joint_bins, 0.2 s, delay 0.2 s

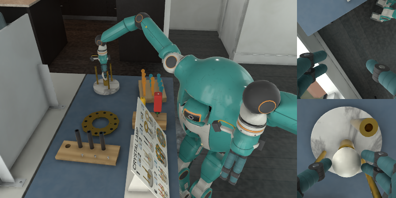R joints 49 123 -86 78 136 -58 71, 205 -733 118, -1 0 -100, -43 -90 0, 45, tips 0 -32 145, 12 30 147, -12 30 147. L joints 127 92 -76 97 -63 115 -125, 399 356 413, 1 0 -100, -96 -28 -1, 60, tips 0 39 145, 12 -38 146, -12 -38 146. Torso joints 457. Base. Camera 829 515 933, -50 -62 -60, -79 62 2

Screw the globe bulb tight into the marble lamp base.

128 128 128 128 128 128 128 50 128 129 128 128 124 128 128 126 128 128 128 128 128 128 128 128 122 128 128 128 128 128 128 128 128 128 128 128 128 128
